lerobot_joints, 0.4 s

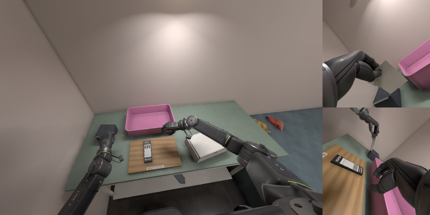R joints 39 38 -58 76 108 -42 -71, 534 -110 137, 10 33 -94, 30 89 34, 26, tips 13 20 105, 17 59 106, 4 59 105, -11 59 102, -23 61 92. L joints -7 27 -20 111 -47 -31 71, 525 215 201, 72 3 -70, -69 -3 -72, 0, tips 14 -36 103, 19 -44 105, 5 -43 105, -10 -38 101, -23 -39 92. Torso joints 901. Base. Head -9 43. Camera 136 -13 756, 72 -11 -68, -15 -99 0
{"right_j1.pos": 39.1, "right_j2.pos": 38.4, "right_j3.pos": -58.2, "right_j4.pos": 76.4, "right_j5.pos": 108.4, "right_j6.pos": -42.3, "right_j7.pos": -70.9, "right_grip.pos": 33, "right_thumb_x.pos": 12.8, "right_thumb_y.pos": 19.9, "right_thumb_z.pos": 104.7, "right_index_x.pos": 17.3, "right_index_y.pos": 58.9, "right_index_z.pos": 105.7, "right_middle_x.pos": 3.8, "right_middle_y.pos": 58.6, "right_middle_z.pos": 105.0, "right_ring_x.pos": -10.5, "right_ring_y.pos": 59.3, "right_ring_z.pos": 102.3, "right_little_x.pos": -22.9, "right_little_y.pos": 60.9, "right_little_z.pos": 92.0, "left_j1.pos": -7.1, "left_j2.pos": 27.3, "left_j3.pos": -20.1, "left_j4.pos": 111.4, "left_j5.pos": -47.2, "left_j6.pos": -31.2, "left_j7.pos": 70.5, "left_grip.pos": 0, "left_thumb_x.pos": 13.9, "left_thumb_y.pos": -36.1, "left_thumb_z.pos": 103.0, "left_index_x.pos": 18.9, "left_index_y.pos": -43.6, "left_index_z.pos": 104.7, "left_middle_x.pos": 5.5, "left_middle_y.pos": -43.0, "left_middle_z.pos": 105.5, "left_ring_x.pos": -9.8, "left_ring_y.pos": -37.7, "left_ring_z.pos": 101.1, "left_little_x.pos": -22.9, "left_little_y.pos": -39.4, "left_little_z.pos": 91.7, "t1.pos": 900.5, "forward.pos": 0.0, "left.pos": 0.0, "turn_left.pos": 0.0, "pan.pos": -8.6, "tilt.pos": 42.9}

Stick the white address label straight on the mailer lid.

{"right_j1.pos": 39.1, "right_j2.pos": 38.3, "right_j3.pos": -58.2, "right_j4.pos": 76.3, "right_j5.pos": 108.3, "right_j6.pos": -42.3, "right_j7.pos": -71.0, "right_grip.pos": 33, "right_thumb_x.pos": 12.1, "right_thumb_y.pos": 20.1, "right_thumb_z.pos": 104.7, "right_index_x.pos": 17.3, "right_index_y.pos": 58.8, "right_index_z.pos": 105.7, "right_middle_x.pos": 3.7, "right_middle_y.pos": 58.4, "right_middle_z.pos": 105.0, "right_ring_x.pos": -10.6, "right_ring_y.pos": 58.9, "right_ring_z.pos": 102.3, "right_little_x.pos": -22.8, "right_little_y.pos": 60.9, "right_little_z.pos": 92.0, "left_j1.pos": -6.2, "left_j2.pos": 10.0, "left_j3.pos": -31.9, "left_j4.pos": 108.8, "left_j5.pos": -69.0, "left_j6.pos": -45.3, "left_j7.pos": 72.9, "left_grip.pos": 0, "left_thumb_x.pos": 14.8, "left_thumb_y.pos": -54.1, "left_thumb_z.pos": 95.0, "left_index_x.pos": 16.3, "left_index_y.pos": -29.1, "left_index_z.pos": 97.8, "left_middle_x.pos": 4.4, "left_middle_y.pos": -34.4, "left_middle_z.pos": 100.6, "left_ring_x.pos": -9.8, "left_ring_y.pos": -36.7, "left_ring_z.pos": 100.1, "left_little_x.pos": -22.7, "left_little_y.pos": -40.2, "left_little_z.pos": 91.7, "t1.pos": 900.8, "forward.pos": 0.1, "left.pos": 0.2, "turn_left.pos": 0.0, "pan.pos": -8.6, "tilt.pos": 42.9}
